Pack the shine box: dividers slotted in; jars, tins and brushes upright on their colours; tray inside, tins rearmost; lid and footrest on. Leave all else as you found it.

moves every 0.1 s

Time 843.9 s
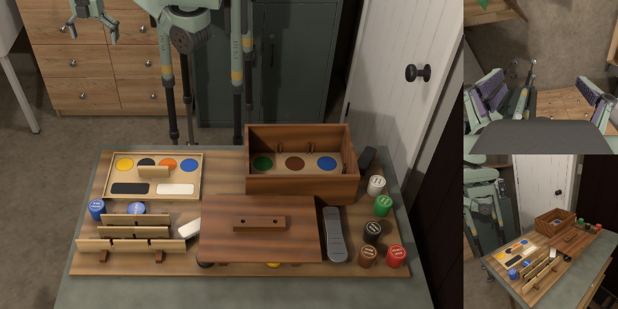C547 R391717582500600500401500515120e391699661

hold
B501502500
B505506500
B509512500
B514518500
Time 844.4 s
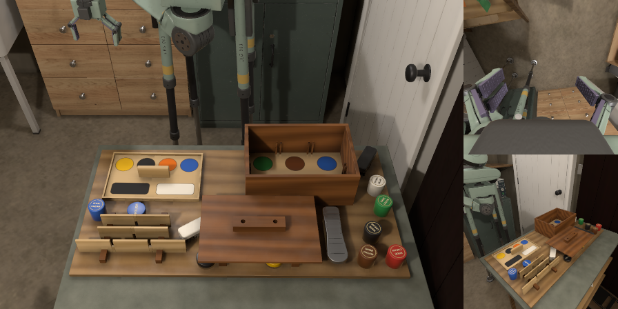C547 R394717579500600500401500515120e393699659

B518524500
B522529500
B525533500
B528537500
B530539500
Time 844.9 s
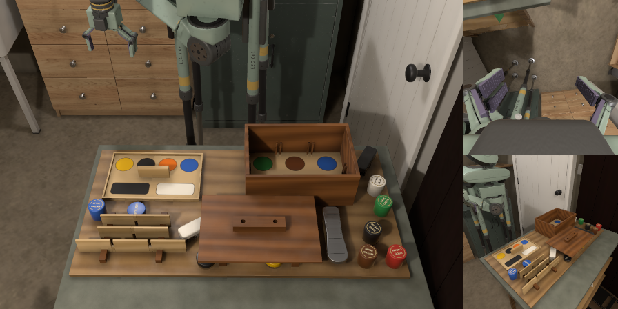C547 R409717563500600500401500515120e407699645

B531541500
B531541500
B532542500
B531540499
B529538499
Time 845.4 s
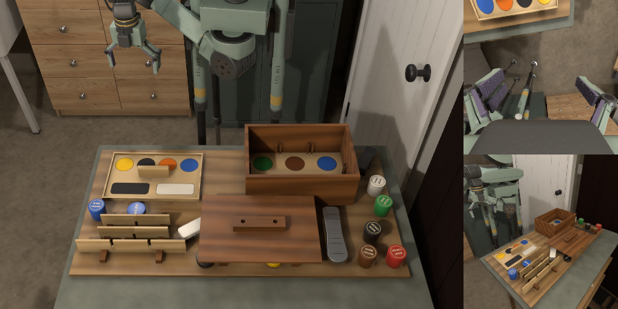C547 R428717543500600500401500515120e427699625

B527535500
B524532500
B521528500
B517522500
B513517500
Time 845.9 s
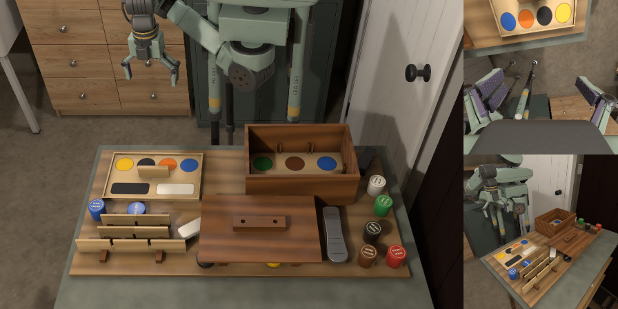C547 R442717529500600500401500515120e441699610

B508511500
hold
hold
hold
hold
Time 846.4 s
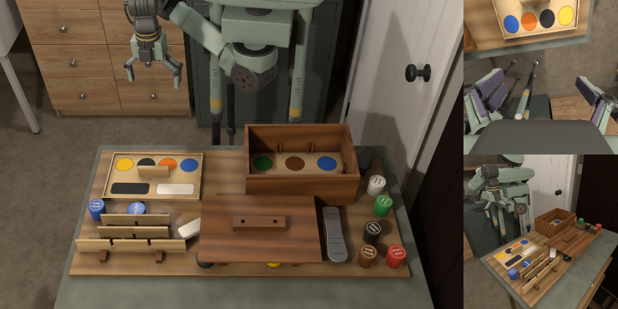C547 R443717528500600500401500515120e444699607

hold
R500498496500498500500
R499496491500496500500
R498497480500490500500e491495480
R497499469500485500460e486496470
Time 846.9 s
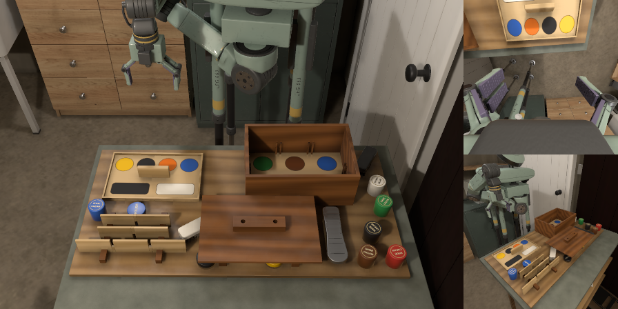C547 R442715522500600500400500504120e441698603

R497501462500482500460e484498463
R497502460500481500460e486498462
R497501459500480500460e490494463
R497501460499481501460e492495464
R497502460499481501460e491500462
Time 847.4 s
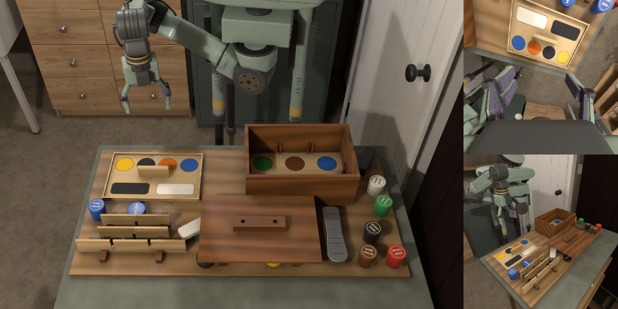C547 R441716500500600500405500469085e435695583

R496503459499480500460e492503460
R496503460500480500460e494503461
R497504460500480501460e498498463
R497504460499481501460e500498465
R496505459499481500500e501502464
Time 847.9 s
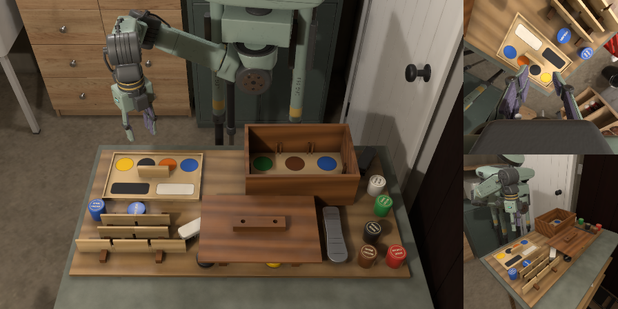C547 R439718479500600501422501437040e432695562

R496506459499481500500e501505462
R496507459499480501500e502506462
R497508460499480501500e504506463
R497509460499481500500e506507463
R496511460499481500500e508507464
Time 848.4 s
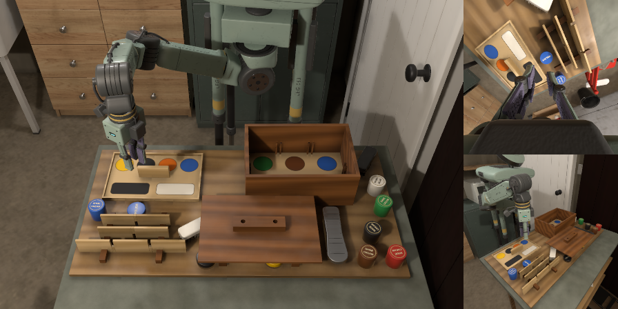C547 R437722457501600501450501414023e434698540

R496513460499481500500e509508465
R496515460499480501500e511508464
R496518459499480501500e513508465
R496523462499482500500
R496528464499483500500
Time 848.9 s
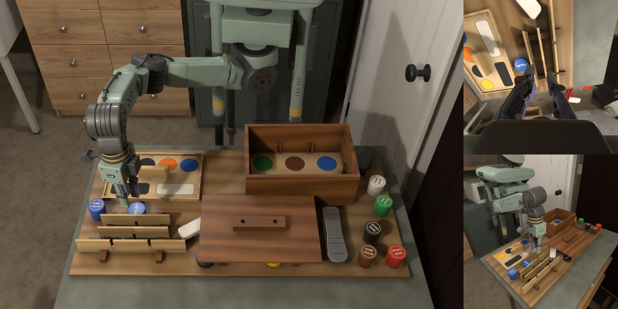C547 R435732435501600501483501401023e440703520

R497534469499485501500
R497537476499488501500
R498536485499493500500
R499534493499497500500e494516500
R499523498e494508504
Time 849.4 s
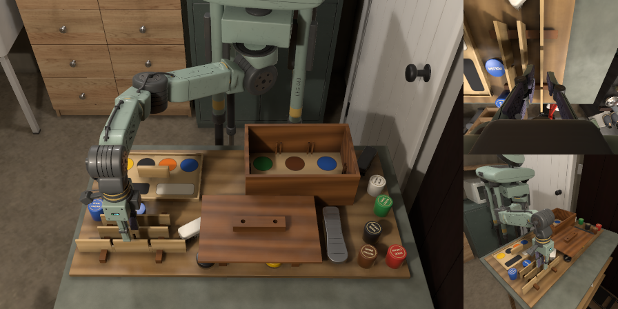C547 R434751426500600500499500400023e442713512

R499511500
R500504500500500500500
hold
hold
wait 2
R501504499
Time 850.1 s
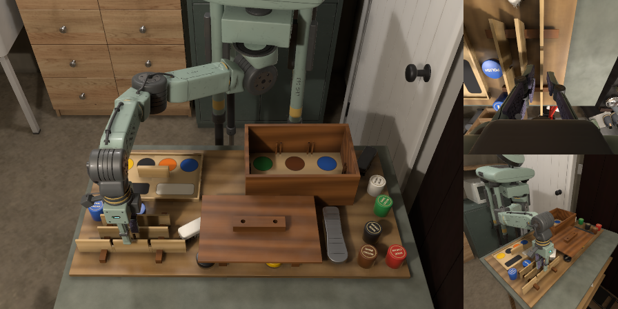C547 R434752426500600500499500400023e441714513

R501510499500499500500
R500517499
R500521500500500500478
R500518500
R500511500
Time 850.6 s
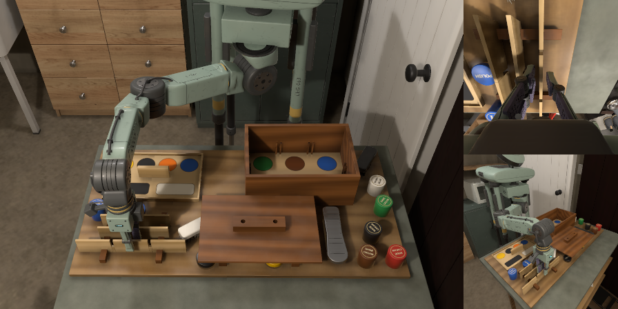C547 R434760426500600500499500400018e440719514

R500505500
hold
hold
hold
hold
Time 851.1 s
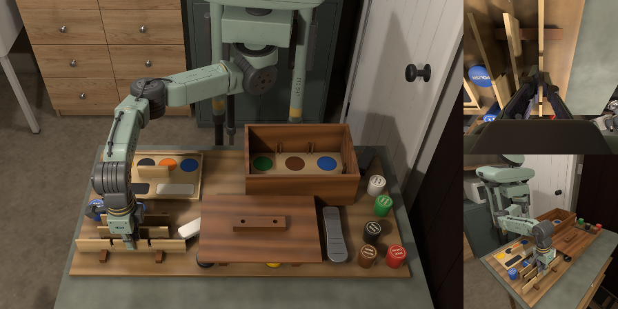C547 R434762426500600500499500400005e440720514

R500493500
R500483500
R502471501e505484499
R506463503e506479500
R514459508e505477503
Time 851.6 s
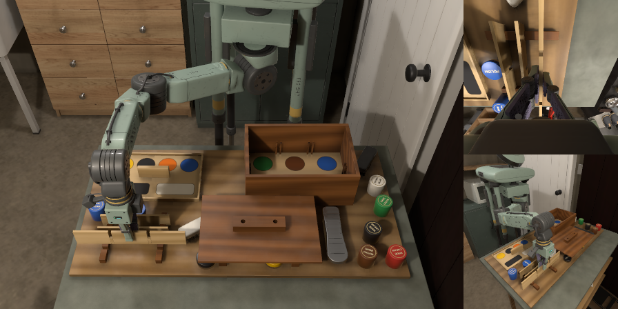C547 R435750426500600500499500400005e441713513

R523462513500501500500
R532466519500502500500
R538471523501502500500
R543476525501502500500e496487514
R545482526501502499500e496489514
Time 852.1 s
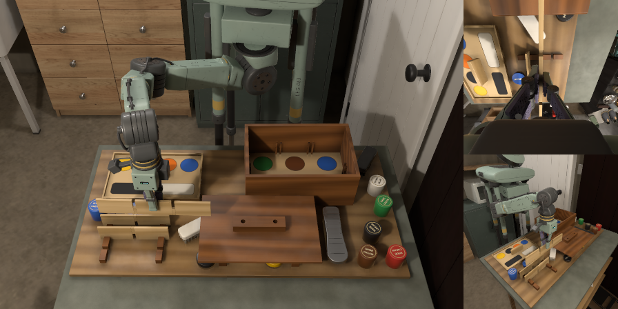C547 R453733436499600500496500400005e440705520

R547485527501502499500e497491513
R548488528501502499500e499491510
R549489528501502499500e500491508
R548491527500502499500e501491505
R548493527501502499500e502491504
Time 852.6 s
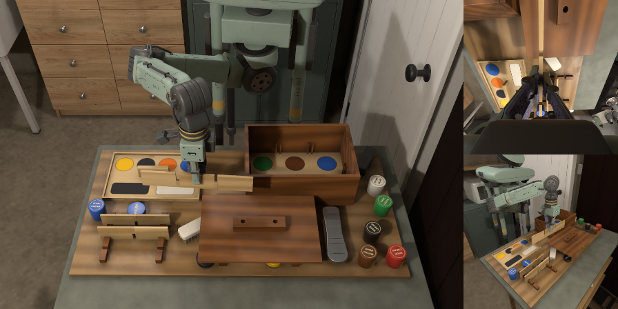C547 R478726451499600499493499400005e440699525

R549494528501503499500e504490501
R550495528e506490499
R549496528500502499500e508488498
R550497528500502499500e510487496
R550498528501503499500e512485494
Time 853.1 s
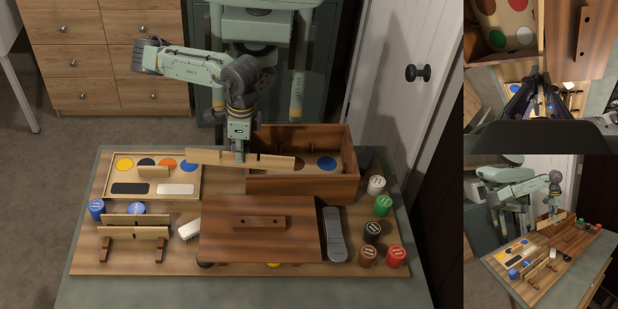C547 R505724466499600499488499401005e443693525

R549499528e514487490
R550499528501502499500e514497480
R549499528500502499500e516499476
R550501528500502499500e520501471
R546502526500502499500e521501473
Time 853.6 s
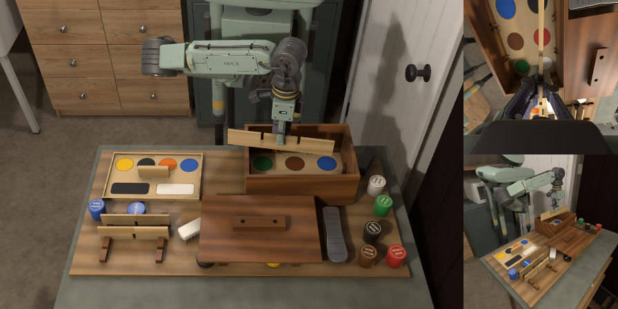C547 R531724481499600499484499401005e452689515

R539505522501502499500e521506472
R525509514e513509479
R513513507
R504510502
R501505500
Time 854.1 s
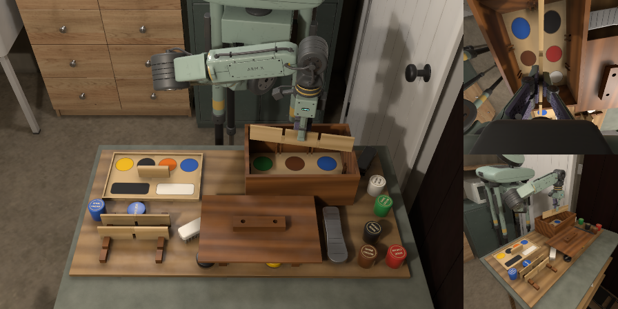C547 R543728488499600500483500402005e458692506

R500502500
R500501500
hold
hold
R500504499
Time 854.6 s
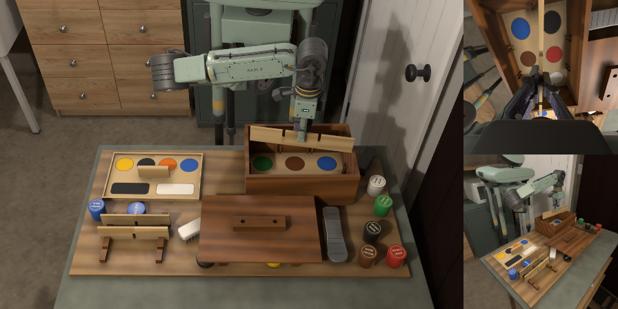C547 R543729488500600500483500402005e458692506

R500509499
R500512499502497499500
R500512499503493499500
R500512499505490500500
R500512498507488500500
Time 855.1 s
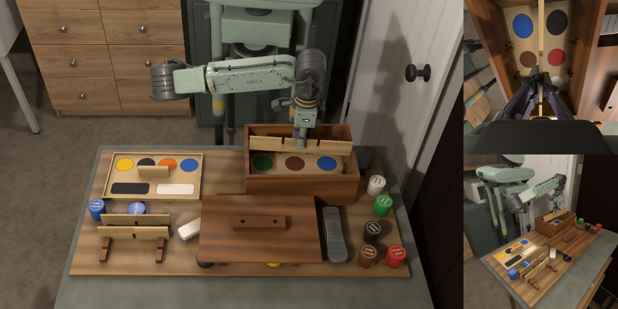C547 R543735487500600506494506400005e458697503

R500515497510491500500
R500518496512496500500e503515489
R500518496512499500500e503513491
R500517496511500500500
R500512497507500500500
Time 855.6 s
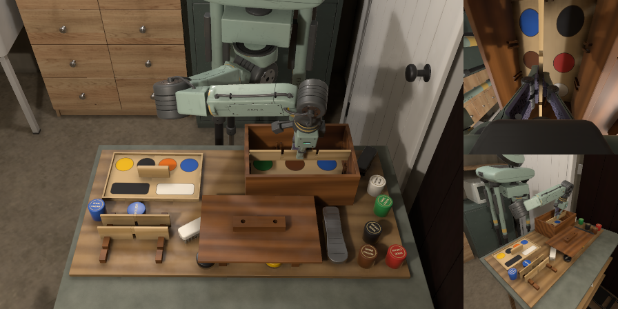C547 R543744485500596527500527404005e460706497

R500505499503500500500
hold
hold
hold
R500506501
R500511501
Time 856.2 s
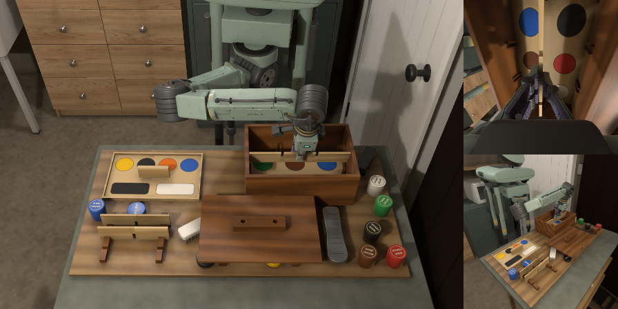C547 R543745485500596528500528404005e460707496

R500511500
R500509500
R500505499
R500503499
R500502498
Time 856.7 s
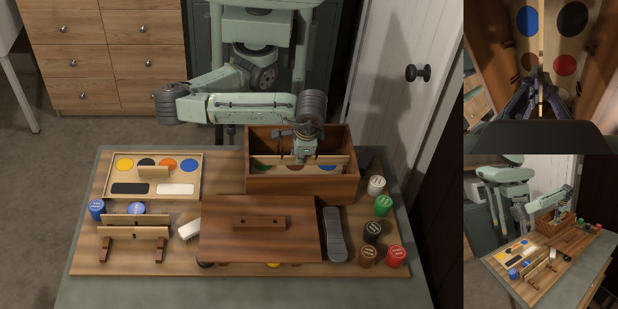C547 R543748485500596528500528404005e459709495

hold
R500502499498500500500
R500503501495500500500
R500504503490500500500
R500505505486500500500e491489512
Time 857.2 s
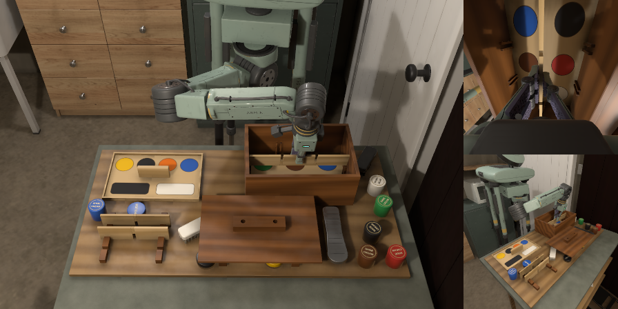C547 R543748486500598519500519402005e458708497

R500506506483500500500
R500508506484500500500
R500509504490500500500
hold
R500510500
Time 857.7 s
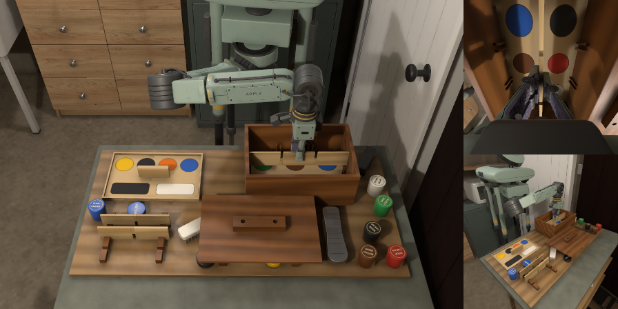C547 R543748488500600500500500400005e455703502

hold
hold
R500507500
R500503500
R500502499
hold
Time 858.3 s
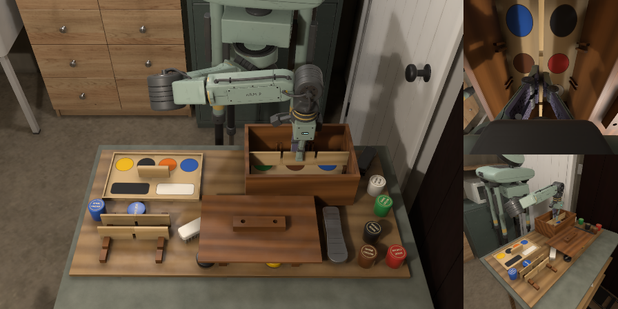C547 R543748488500600501500501400005e455703502

hold
R500502498
R500503498
hold
R500504499
R500505499
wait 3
R500501499
R500498499
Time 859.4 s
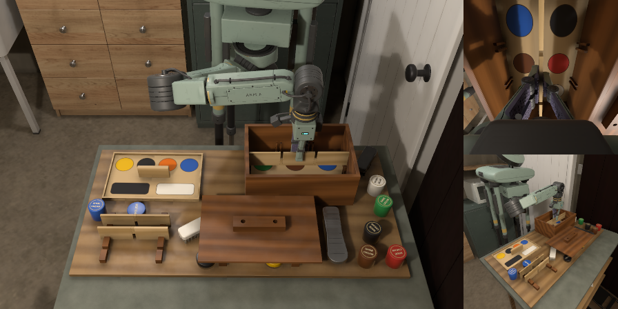C547 R543748488500600501500501400005e455704501

R500497499
hold
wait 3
R500500500
R500502500
R500504500
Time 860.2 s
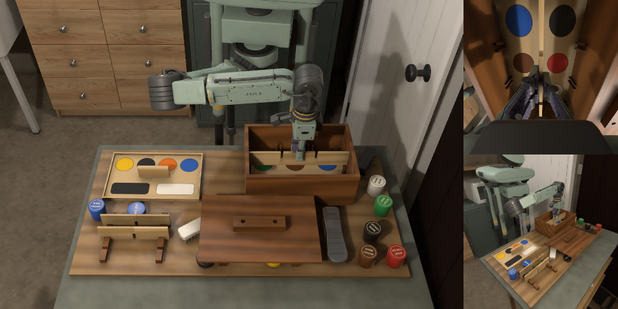C547 R543747487500600500500500400005e455703501

R500504500
R500503500
hold
hold
hold
R500503500
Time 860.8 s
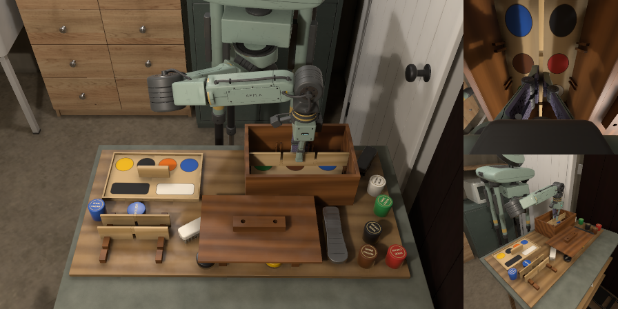C547 R543748487500600500500500400005e455704501

R500507500
R500513500e499502500
R500518499
R500521500
R500520500
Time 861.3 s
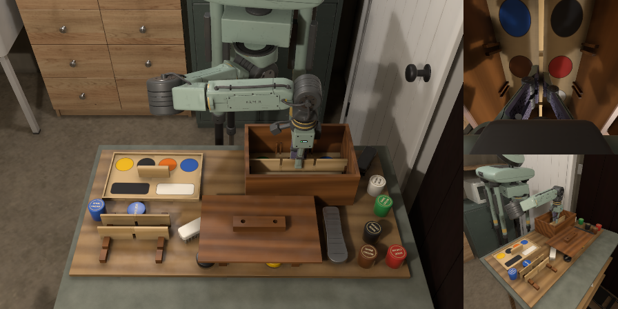C547 R543756488500600500500500400005e455706501

R500517500
R500512500
R500507500
R500504499
hold
hold
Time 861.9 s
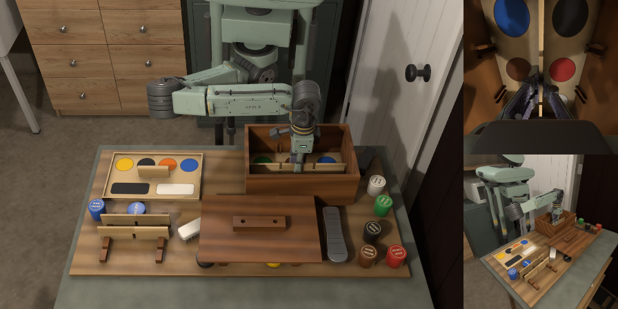C547 R543759488500600500500500400005e454709500

R500504499500500500512
hold
hold
hold
hold
hold
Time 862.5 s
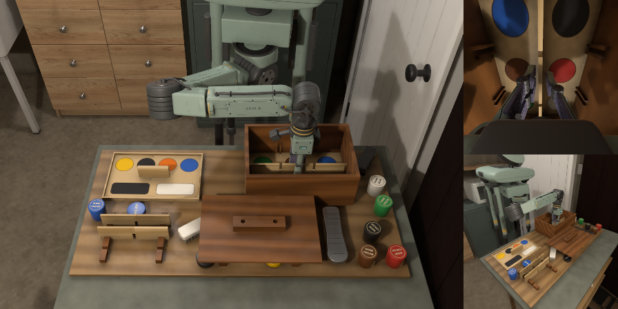C547 R543760487500600500500500400018e454709500

hold
hold
R501492500
R500483500e502490503
R498470499e501485506
R494460498500500500504e500484508
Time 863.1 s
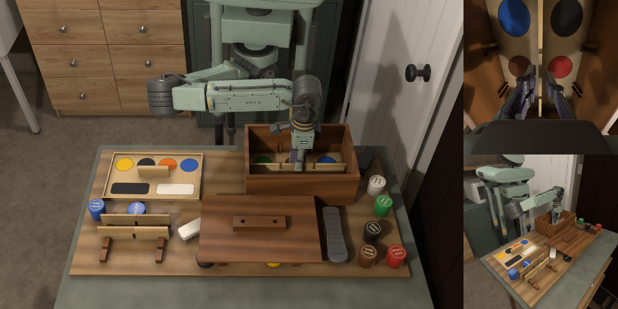C547 R543753487500600500500500400018e454705501

R485459494e494489511
R474464489e488494515
R463472484e482502519
R457480482e479498527
R453487480e478495532
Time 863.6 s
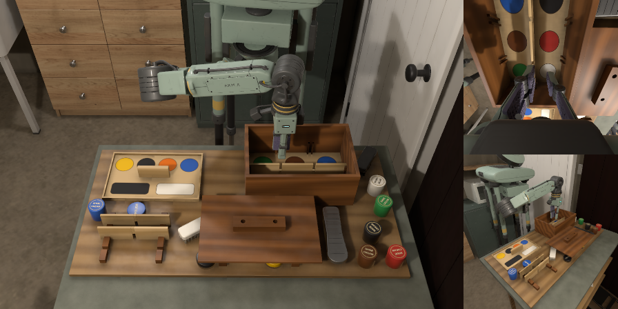C547 R527735481501600500500500400022e447703511

R452491480e480499529
R450496479e482497531
R450499478e484499528
R450500479e488497526
R451501479e490496524
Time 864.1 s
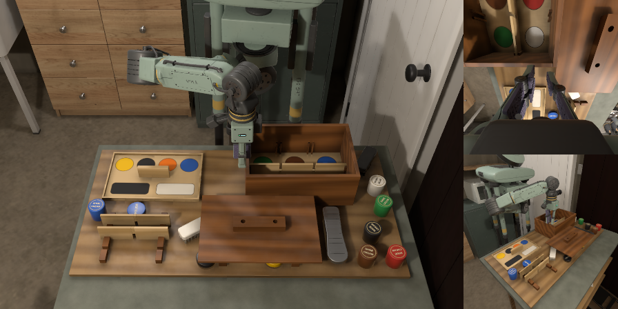C547 R501733470501600501500501400022e438702527

R451501479e492500518
R450502478e493505512
R451504479e496497513
R450505479e497496511
R451506479e497503505
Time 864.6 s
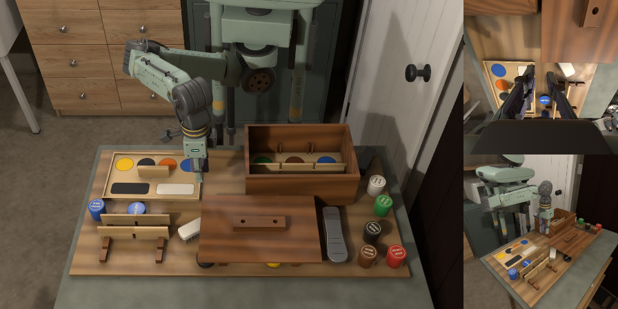C547 R474734459501600501500501400022e435701535

R452508479e497509499
R452511479e498509496
R454514480e498510495
R457520480499501501500e498513494
R464525483e498513493
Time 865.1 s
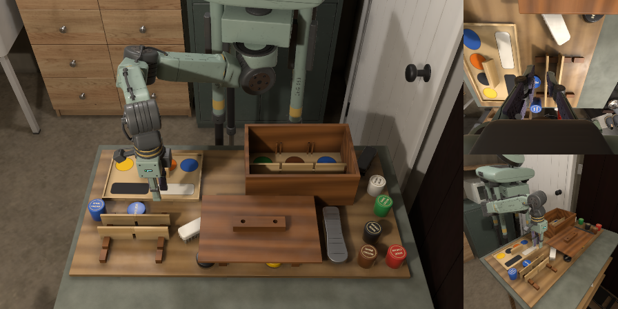C547 R448741448501600501499501400022e433707533

R477528489
R489527494
R497519497
R500510499
hold
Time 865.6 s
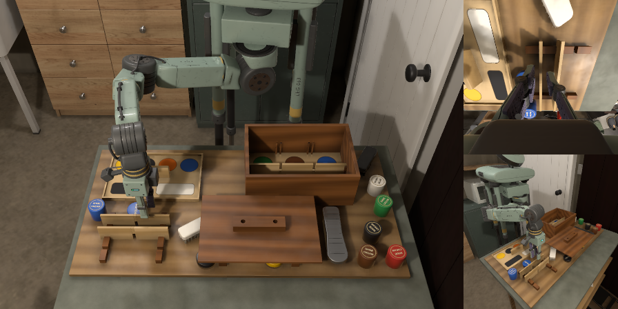C547 R442752445500600500499500400022e432713532

hold
hold
R500505500
R500511500
R500517500
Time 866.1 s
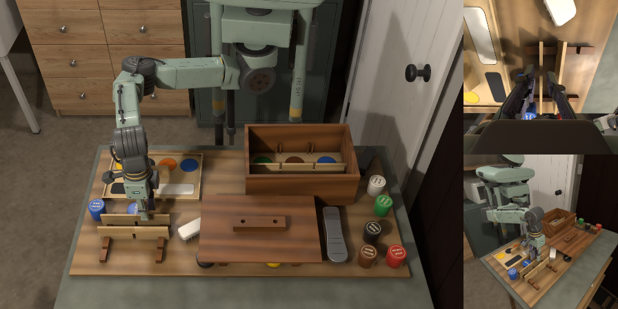C547 R442755445500600500499500400022e431714532

R500521500500500500478e497509503
R500518500e498506502
R500512500
hold
R500501500
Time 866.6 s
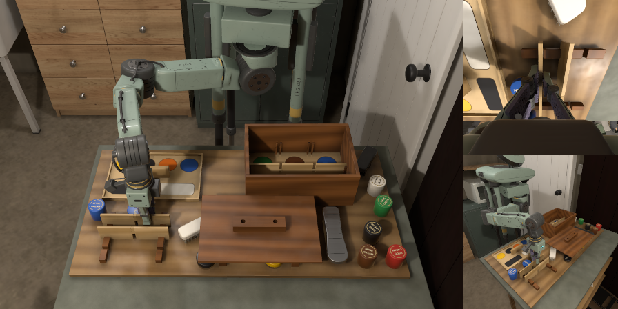C547 R442762445500600500499500400006e430718533

hold
hold
hold
hold
R500492500
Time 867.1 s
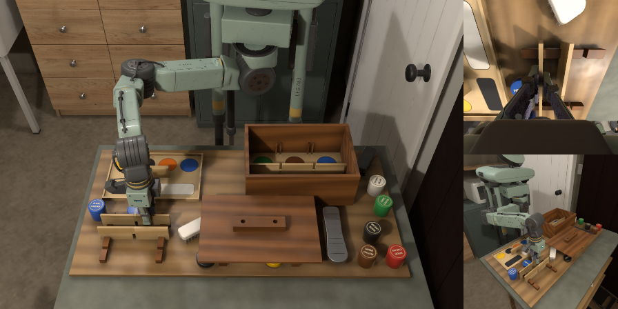C547 R442762445500600500499500400005e430718533

R500483500
R502470501
R505459502500502500500e507477496
R512456504500505500500e508474498
R519458507500508500500e508475499
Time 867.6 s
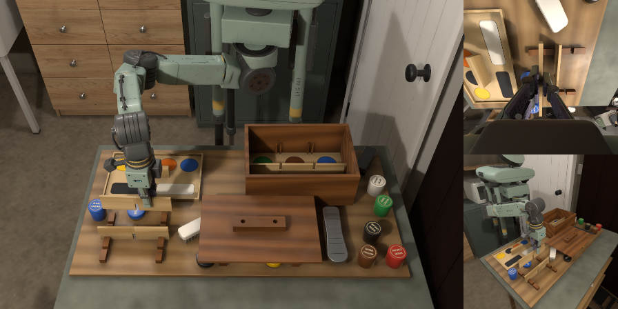C547 R445743446500600500494500400005e433709532

R528463511500512500500e507478502
R536467514500515500500e506480504
R541474516500516500500e506480505
R544480517501518500500e507480505
R545485518501519499500e507481505
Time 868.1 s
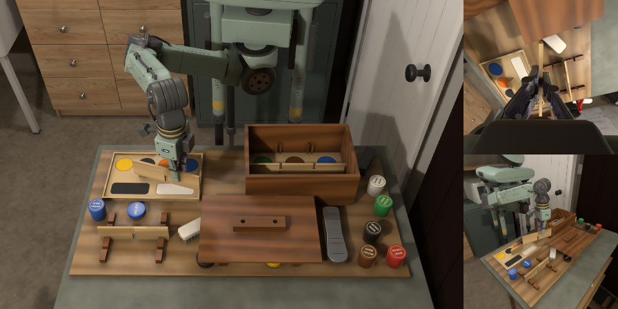C547 R466728454499600500465499406005e436697535

R546488518501519499500e508482504
R546491518500519499500e509482504
R545495517500519499500e506491498
R546496518500519499500e505496493
R546498518500519499500e505499488
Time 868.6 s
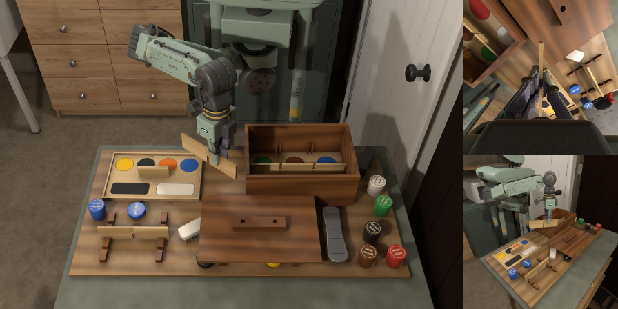C547 R491724464499600499435499424005e440690535

R545499517501519499500e507498487
R546500517501519499500e508499484
R546500518500519499500e510499481
R546500518500519500500e510501478
R545501518500519500500e513502475
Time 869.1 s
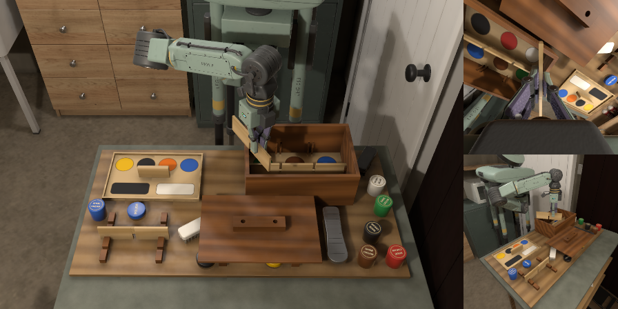C547 R516724474499600500412499452005e445689526

R544503517500518499500e515501475
R540503515501517499500e515502475
R534504513501514499500e514501479
R522509508500509499500e508508482
R510512504500505499500e502515485
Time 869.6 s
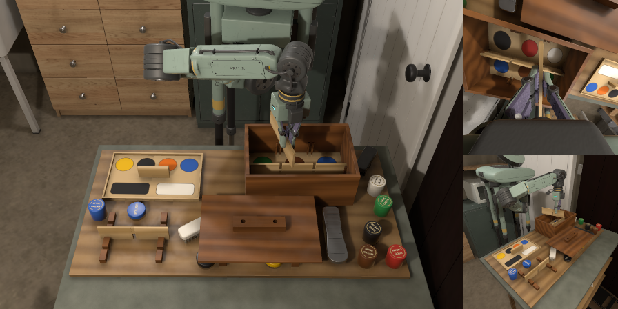C547 R533727480500600500403500475005e452690514

R504510501e499513490
R501505500e500505496
Re500501499
hold
hold
R499505500
